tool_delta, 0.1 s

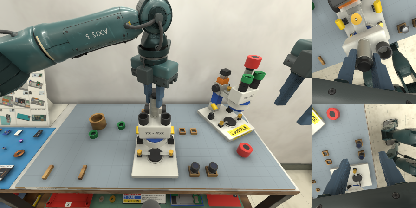R 281 179 218, -1 100 0, 4 0 -100, 50. L -5 234 322, 0 100 3, 81 2 -59, 26. Base. Head -2 38. Camera 1334, 0 61 79, 100 0 0

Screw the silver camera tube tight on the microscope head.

R500499500 L502500501500500520493 B500500500
